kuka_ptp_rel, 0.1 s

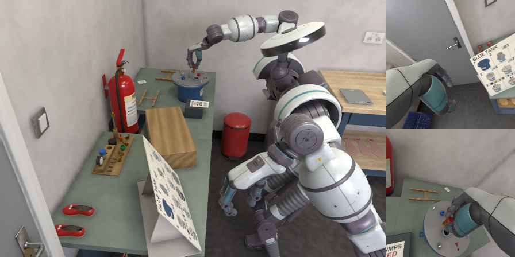R joints 88 120 -58 130 68 -65 69, 446 -642 268, 3 -2 -100, 71 -70 3, 9, tips 23 43 153, 35 75 154, 9 72 154. L joints 6 68 73 127 79 -108 26, 417 593 383, 0 0 -100, -97 -26 0, 40, tips 21 -27 153, 30 -88 155, 6 -88 154. Torso joints 401. Base. Camera 605 1150 1006, -7 -83 -56, -100 7 3

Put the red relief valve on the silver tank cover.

R: PTP_REL {A1 -0.06, A2 1.29, A3 -1.55, A4 -1.82, A5 0.61, A6 1.96, A7 -1.60}
R: GRIP(0.0)
L: GRIP(40.6)
